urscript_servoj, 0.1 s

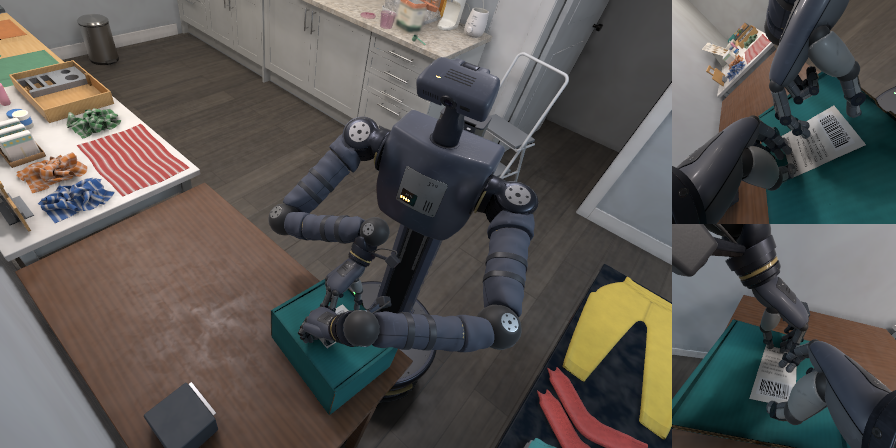R joints 52 18 -67 126 17 -115 107, 455 -8 170, 17 30 -94, 88 -47 1, 53, tips 15 13 125, 24 81 125, 7 81 125, -10 40 66, -21 39 60. L joints 74 19 -73 75 -79 73 128, 542 -16 154, 0 0 -100, 21 98 1, 13, tips 15 -32 124, 21 -61 125, 4 -61 125, -13 -62 122, -27 -64 109. Torso joints 703. Base. Camera 993 201 1057, -63 -32 -71, -55 83 11
servoj([0.9040, 0.3160, -1.1616, 2.2062, 0.2922, -2.0069, 1.8647]) # right
rq_move(113) # right
set_thumb([0.015, 0.013, 0.125]) # right
set_index([0.024, 0.081, 0.125]) # right
set_middle([0.007, 0.081, 0.125]) # right
set_ring([-0.010, 0.040, 0.066]) # right
set_little([-0.021, 0.039, 0.060]) # right
servoj([1.2892, 0.3386, -1.2825, 1.3172, -1.3846, 1.2683, 2.2339]) # left
rq_move(220) # left
set_thumb([0.015, -0.032, 0.124]) # left
set_index([0.021, -0.061, 0.125]) # left
set_middle([0.004, -0.061, 0.125]) # left
set_ring([-0.013, -0.062, 0.122]) # left
set_little([-0.027, -0.064, 0.109]) # left
set_torso([0.703])
set_base([0.000, 0.000, 0.0000])

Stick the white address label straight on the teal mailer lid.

servoj([0.9014, 0.3180, -1.1500, 2.1949, 0.3038, -1.9935, 1.8602]) # right
rq_move(138) # right
set_thumb([0.015, 0.020, 0.125]) # right
set_index([0.024, 0.073, 0.125]) # right
set_middle([0.007, 0.073, 0.125]) # right
servoj([1.2822, 0.3372, -1.2837, 1.3121, -1.3840, 1.2646, 2.2278]) # left
rq_move(222) # left
set_thumb([0.016, -0.034, 0.124]) # left
set_index([0.021, -0.062, 0.125]) # left
set_little([-0.028, -0.064, 0.109]) # left
set_base([0.000, 0.000, 0.0003])
